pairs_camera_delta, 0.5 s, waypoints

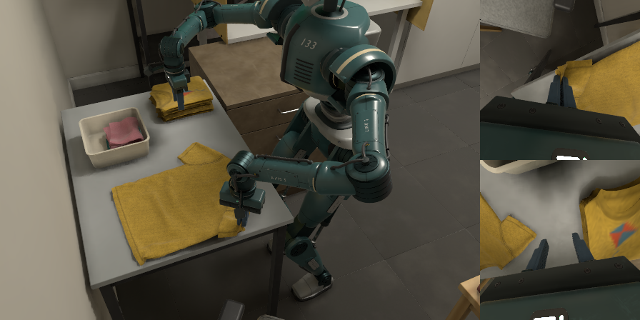R -212 -200 1483, 0 73 68, -38 -63 67, 47. L 6 167 1176, 0 73 69, -95 -21 22, 3. Base. Camera 988, 0 -73 -68

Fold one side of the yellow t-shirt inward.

R: position x=+0 y=+0 z=+0 | L: position x=+19 y=+9 z=+8 rotation rx=-0.1 ry=-3.4 rz=-3.0 grip=-1 | base forward=+0 left=+0 turn_left=+0.0
